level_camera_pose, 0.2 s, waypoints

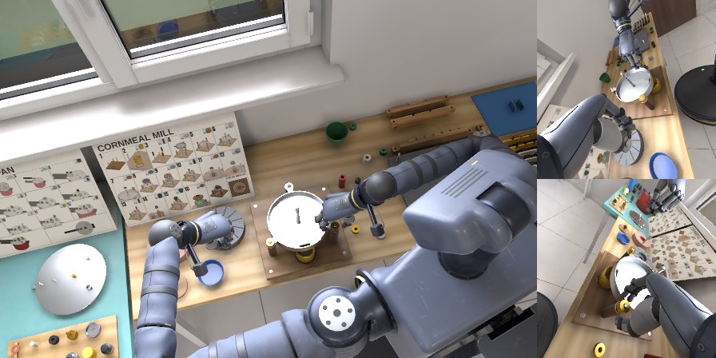R 81 1187 489, 1 100 1, -100 1 -2, 35, tips 15 22 124, 23 73 125, 7 71 125, -10 40 66, -21 39 60. L -215 1095 410, 0 100 0, -79 0 -62, 0, tips 14 -44 119, 22 -46 124, 6 -47 123, -10 -42 59, -21 -40 53. Base. Camera 1307, -8 88 48, 100 9 0
R520797372501600501400501498035t500500500i500500500m500500500r500500500l500500500 L446774353500600500421500438000t500500500i500500500m500500500r500500500l500500500 B500500500

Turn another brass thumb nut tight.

R520797372500600500410500457035i500499500m500501500 L446774353500600500421500438001t502486493i499507497m498507496r500499497l500499498
